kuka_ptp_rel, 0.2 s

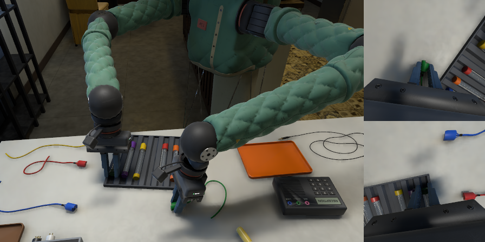R joints 92 -5 -95 57 -92 71 -159, 929 306 876, 21 19 -96, 68 -74 0, 17. L joints 110 61 -121 89 101 -62 -3, 868 507 866, 23 -12 -97, -47 -88 0, 18. Torso joints 550. Camera 1159 804 1457, -57 -55 -61, -70 71 1

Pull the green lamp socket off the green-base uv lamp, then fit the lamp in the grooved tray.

R: PTP_REL {A1 0.01, A2 -0.05, A3 0.00, A4 -0.09, A5 0.10, A6 0.20, A7 -0.11}
R: GRIP(32.1)
L: PTP_REL {A1 -0.06, A2 -0.03, A3 0.05, A4 -0.13, A5 0.13, A6 -0.02, A7 -0.13}
L: GRIP(30.1)
